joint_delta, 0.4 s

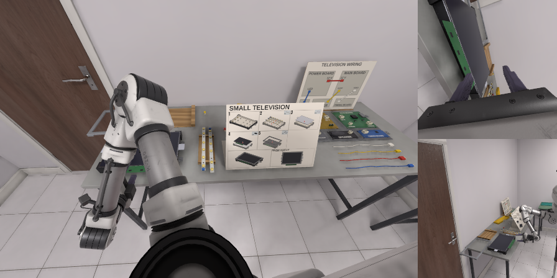R joints -4 115 -134 138 41 -115 68, 634 187 123, 96 -19 -21, 20 -4 98, 66. Torso joints 632. Base. Camera 248 -20 625, 68 -18 -72, -25 -97 0

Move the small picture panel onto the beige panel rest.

R409499383464513500590500 T501 B500500500
